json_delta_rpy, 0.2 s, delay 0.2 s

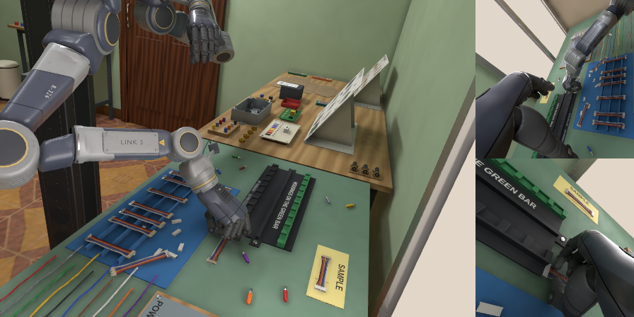R 413 -289 -4, 2 -1 -100, 96 -27 2, 4, tips 12 34 107, 18 59 108, 7 45 63, -10 42 56, -22 41 51. L 251 36 319, 9 -24 -97, -33 91 -26, 96, tips 15 12 123, 21 -106 124, 4 -106 125, -13 -107 122, -28 -104 102. Base. Camera 438 -888 490, -4 90 -44, 99 10 12

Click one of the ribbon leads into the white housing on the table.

{"right": {"position": {"x": 0.3, "y": 1.1, "z": 1.0}, "grip": 0.00}}
